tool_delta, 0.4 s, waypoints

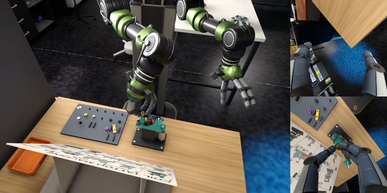R -5 508 420, 5 100 4, 82 -6 57, 10, tips 0 -16 145, 12 8 144, -12 14 147. L 343 525 480, 20 72 -66, -21 69 69, 126, tips 0 75 145, 12 -74 147, -12 -74 147. Base. Camera 1533, 1 72 69, 100 -1 0

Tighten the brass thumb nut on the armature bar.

R497500501501506377494t500504500i500501503m500495500 L500500500500500500500i500500500m500500500 B500500500
